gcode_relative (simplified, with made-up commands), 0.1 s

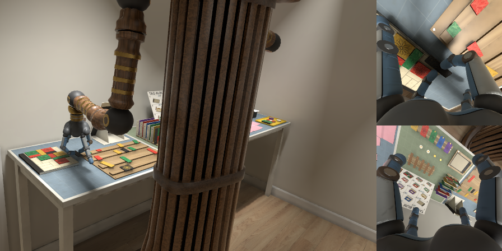R 534 -402 1246, 0 0 -100, 0 100 0, 195, tips 0 -110 179, 109 0 179, 0 109 179, -109 0 179. L 457 338 846, 2 -1 -100, 23 -97 1, 18, tips 0 18 163, 136 0 166, 0 -20 163, -137 0 165. Base. Camera -937 681 1470, 77 -56 -29, -56 -82 11

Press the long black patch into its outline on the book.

T2 G91 G1 X6.7 Y27.7 Z-0.2 A-0.1 B0.6 C0.3 S14.1
